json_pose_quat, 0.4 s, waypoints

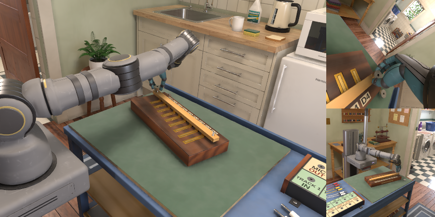R 591 98 99, 0 -1 -100, -16 99 -1, 19, tips 13 23 105, 21 54 106, 6 56 105. Base. Camera -71 -576 540, 63 60 -49, 71 -70 5
{"arm": {"position": [0.591, 0.098, 0.099], "rotation": [0.000, 0.081, -0.997, 0.003], "gripper": 0.019, "thumb": [0.013, 0.023, 0.105], "index": [0.021, 0.054, 0.106], "middle": [0.006, 0.056, 0.105]}, "base": [0.000, 0.000, 0.000]}

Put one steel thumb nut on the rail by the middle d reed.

{"arm": {"position": [0.591, 0.098, 0.094], "gripper": 0.004, "thumb": [0.014, 0.035, 0.102], "index": [0.019, 0.047, 0.104], "middle": [0.005, 0.051, 0.103]}}
